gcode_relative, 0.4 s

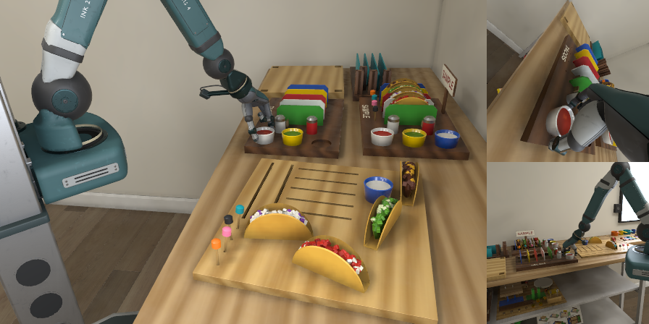R 528 -55 48, 5 -33 -94, 94 33 -6, 44, tips 15 7 125, 15 87 126, 7 43 70. Base. Camera -63 -893 495, 47 75 -46, 83 -55 -6

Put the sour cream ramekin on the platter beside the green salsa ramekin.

G91 G1 X0.2 Y0.2 Z12.2 A0.0 B0.0 C0.0 S43.1
M100 (thumb) -0.2 1.2 0.0
M100 (middle) 0.0 0.2 2.4
